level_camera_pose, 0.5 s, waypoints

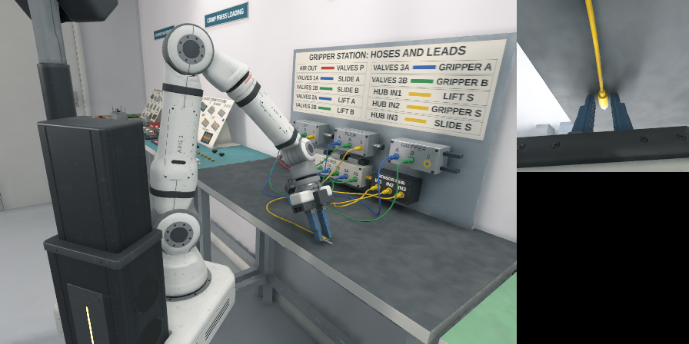R 174 393 725, 28 87 -40, 81 1 58, 21. Base. Camera 408, 1 30 95, 100 -2 0
R543598431528587460581501558021 B500500500

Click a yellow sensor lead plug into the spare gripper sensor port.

R543598431529587459581501558002
